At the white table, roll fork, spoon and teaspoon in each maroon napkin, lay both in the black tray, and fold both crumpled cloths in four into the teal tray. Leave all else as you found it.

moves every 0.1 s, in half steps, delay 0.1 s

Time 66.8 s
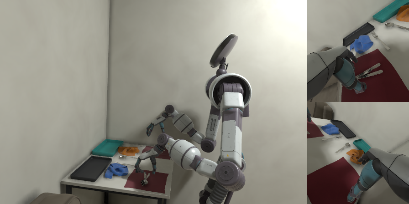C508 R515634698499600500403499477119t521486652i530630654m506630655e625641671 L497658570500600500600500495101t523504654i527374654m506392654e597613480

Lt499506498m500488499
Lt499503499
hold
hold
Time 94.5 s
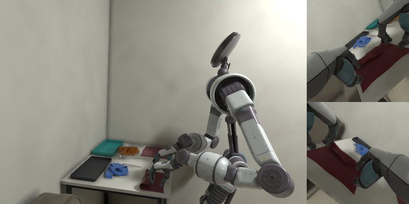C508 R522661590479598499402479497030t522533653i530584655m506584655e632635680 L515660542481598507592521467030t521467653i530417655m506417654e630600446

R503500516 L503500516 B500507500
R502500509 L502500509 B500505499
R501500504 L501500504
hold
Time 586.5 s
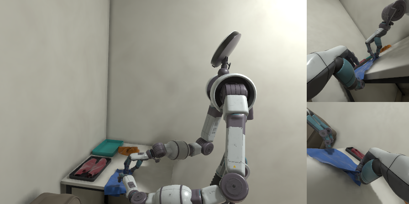C508 R468667586456590497411456494000t520549652i527565655m506564654e611640653 L466667538460563567533578447062t521483654i530401655m506401655e597619464

L498482501490500495500t500498500i500503500m500503500
L498482504489500493500t500497500m500502500
L498484504488500492500t500493500i500505500m500504500
L497484505488498492500t500498500i500502500m500502500
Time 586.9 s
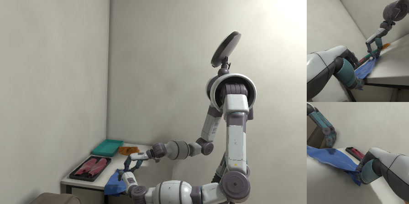C508 R468667586456590497411456494000t520549652i527565655m506564654e611640653 L466664539463570561537572441054t522478653i530405655m506404654e596613457

L498488507489496493500t500499500
L500488506490496495500t500496500i500504500m500503500
L501492504492496497500t500501500i499500500m501500500
L500494503495498497500t500497500i500502500m500501500
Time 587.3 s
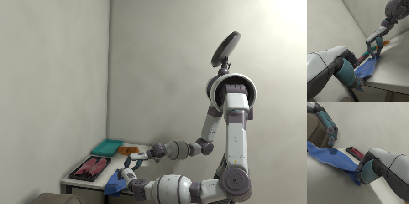C508 R468667586456590497411456494000t520549652i527565655m506564654e611640653 L466662540464575555541566437047t522475653i530409654m506407654e593608451

L500498503497498497500t500502500i500499500m500501500
L500500500499500498500
hold
hold
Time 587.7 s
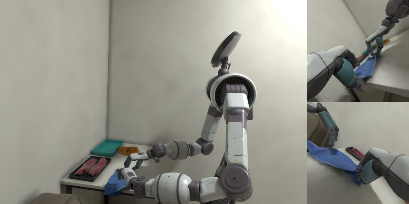C508 R468667586456590497411456494000t520549652i527565655m506564654e611640653 L466662540465577554543564436048t522476653i530408654m506408654e593606450

hold
hold
L500500503504500502500
L501500504507502505500t500499500
L502502506507502505500i500501500
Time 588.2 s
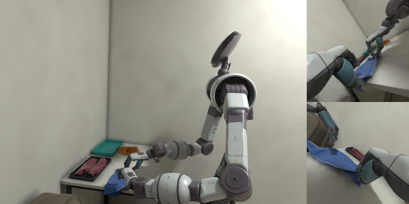C508 R468667586456590497411456494000t520549652i527565655m506564654e611640653 L466662540464575556541566438049t521476653i530408654m506408654e594608452

L501500507507502505500
L501502507510502505500e506520519
L501502507510502505500
L501500507508502506500m500501500
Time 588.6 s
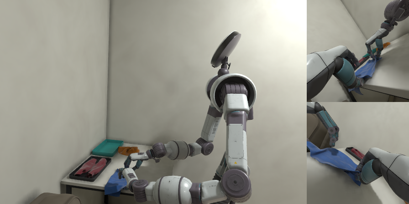C508 R468667586456590497411456494000t520549652i527565655m506564654e611640653 L466662542462570561538571441047t522475653i530409654m506408654e596612456

L501500507507502505500
L501502504504502502500
hold
hold
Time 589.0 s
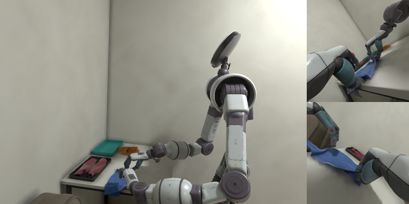C508 R468667586456590497411456494000t520549652i527565655m506564654e611640653 L467662543462567563536574443047t522475653i530409654m506409654e596615458

hold
L500502497
L502502496t500495500i500503500m500501500
L503504495t500499500i500501500
L503504495t500496500i500504500m500504500
L500504494t500496500i500505500m500505500
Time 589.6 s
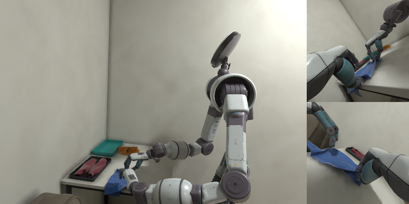C508 R468667586456590497411456494000t520549652i527565655m506564654e611640653 L467662542462567563536574443043t522473653i530410654m506409654e597615458

L500504494
L502504496t500496500i500505500m500505500
L502504496t500496500i500505500m500505500
L502504496t500496500i500505500
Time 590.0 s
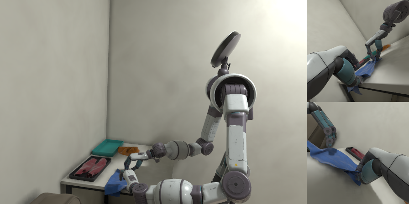C508 R468667586456590497411456494000t520549652i527565655m506564654e611640653 L467663541462567563536574443033t522468653i530416655m506415654e597615458

L503504495t499496500i500505500m500505500
L503504495t499496500i500504500m500505500
L503504495t500496500i500505500m500505500
L502504496t500495500i500504500m500505500
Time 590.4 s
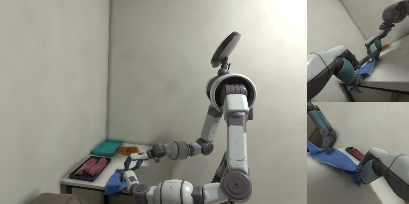C508 R468667586456590497411456494000t520549652i527565655m506564654e611640653 L468663540462567563536574443022t521464653i530422655m506421654e598615458

L502504496t500495500i500505500m500505500
L502502496t500495500m500504500
L503502495t500497499m500501499
L502504493t501490497i500507498m500503499
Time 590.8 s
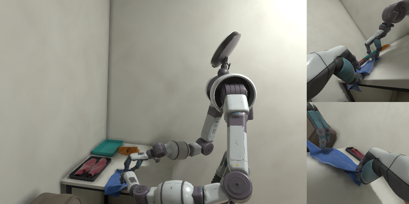C508 R468667586456590497411456494000t520549652i527565655m506564654e611640653 L468664539462567563536574443011t521458653i530427655m506427654e599615458

L500504494t500498500i500503500m500503500
Lt500499500i500501500m500500501
Lt500493498i500505498m500502499
Lt502482494i500512496m500505498
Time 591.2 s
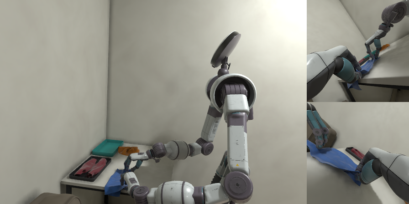C508 R468667586456590497411456494000t520549652i527565655m506564654e611640653 L469665538462567563536574443005t522454653i530430654m506429654e599615458

Lt502480493i500514495m500507497
Lt499505501i500497501m500501501
Lt500507502m500501502
hold
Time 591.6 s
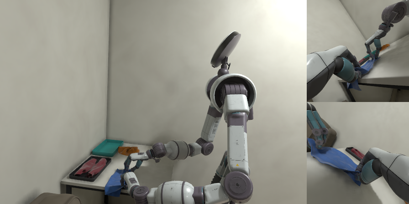C508 R468667586456590497411456494000t520549652i527565655m506564654e611640653 L469665538462567563536574443000t521451652i530431654m506433653e599615458

Lm500503501
Li500499500m500505500
Lm500505500
Lt500495499i500502499m500501499
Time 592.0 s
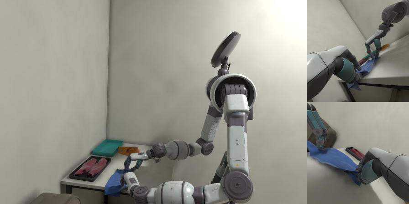C508 R468667586456590497411456494000t520549652i527565655m506564654e611640653 L469665538462567563536574443004t521457653i530429654m506436655e599615458

Lt501486496i500508498m500502498
Lt500496500i500502500m500502500
Lt500498501i500502501
Lt500498500i500501500m500501500
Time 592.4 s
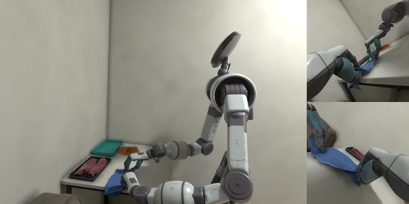C508 R468667586456590497411456494000t520549652i527565655m506564654e611640653 L469665538462567563536574443000t522452653i530432654m506438654e599615458

Lt501486495i500508497m500504497
Lt502477491i499514494m501508496
Lt502476491i499515494
Lt502477491
hold
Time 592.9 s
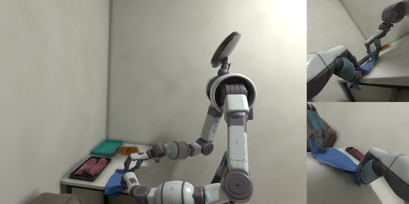C508 R468667586456590497411456494000t520549652i527565655m506564654e611640653 L469665538462567563536574443000t522451653i530433654m506439654e599615458

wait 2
R497496500e489496512 L497490500499500498500
R496488501e481492521 L494478500499500496500
R490476503500502500500e472490529 L487464498498498494500
R488472505e476492521 L486462499496498493500
